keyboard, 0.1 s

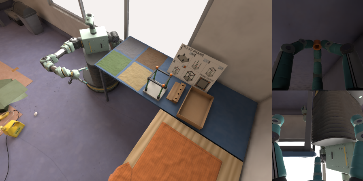R -446 1116 845, 36 79 50, -48 -31 82, 142, tips 0 -82 147, 71 41 147, -71 41 147. L 102 1814 1235, 19 98 -8, -9 10 99, 12, tips 0 16 146, 15 -10 146, -7 -5 144. Base. Camera 1875, 6 85 53, 100 -7 0

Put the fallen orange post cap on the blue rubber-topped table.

L> x12
